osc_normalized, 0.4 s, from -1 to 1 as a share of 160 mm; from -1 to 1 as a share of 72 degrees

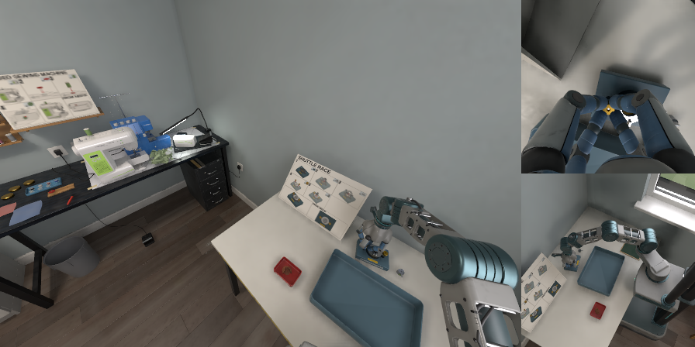R 642 145 814, 0 0 -100, -29 -96 0, 12, tips 0 -14 157, 16 0 157, 0 16 158, -16 0 156. Base. Camera 4 221 1564, 58 53 -62, 67 -74 0

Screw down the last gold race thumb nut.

[0.000, 0.004, 0.001, 0.001, -0.001, -0.192, 0.80, 0.000, -0.096, 0.040, 0.123, 0.000, 0.057, 0.000, 0.139, 0.064, -0.120, 0.000, 0.057, 0.000, 0.000, 0.000]
